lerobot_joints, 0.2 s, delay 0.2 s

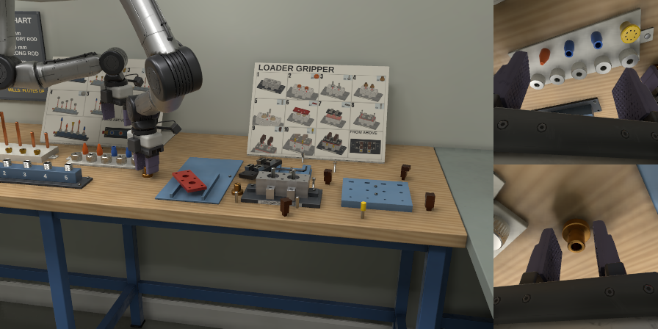R joints -5 42 -65 110 12 -69 68, 147 -196 28, 0 0 -100, -1 -100 0, 38. L joints -12 3 -49 111 -7 -100 47, 201 -11 125, 0 0 -100, 0 -100 0, 94. Torso joints 603. Base. Camera -745 -1335 573, 71 61 -36, 65 -76 0
{"right_j1.pos": -5.1, "right_j2.pos": 42.2, "right_j3.pos": -65.3, "right_j4.pos": 110.1, "right_j5.pos": 12.2, "right_j6.pos": -69.3, "right_j7.pos": 67.9, "right_grip.pos": 40, "left_j1.pos": -12.3, "left_j2.pos": 2.8, "left_j3.pos": -48.5, "left_j4.pos": 110.8, "left_j5.pos": -7.5, "left_j6.pos": -100.5, "left_j7.pos": 46.8, "left_grip.pos": 100, "t1.pos": 602.5, "forward.pos": 0.0, "left.pos": 0.0, "turn_left.pos": 0.0}

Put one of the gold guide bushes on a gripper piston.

{"right_j1.pos": -5.2, "right_j2.pos": 42.2, "right_j3.pos": -65.3, "right_j4.pos": 110.2, "right_j5.pos": 12.2, "right_j6.pos": -69.3, "right_j7.pos": 67.9, "right_grip.pos": 0, "left_j1.pos": -12.3, "left_j2.pos": 2.8, "left_j3.pos": -48.5, "left_j4.pos": 110.8, "left_j5.pos": -7.5, "left_j6.pos": -100.5, "left_j7.pos": 46.8, "left_grip.pos": 100, "t1.pos": 602.5, "forward.pos": 0.1, "left.pos": 0.0, "turn_left.pos": 0.0}
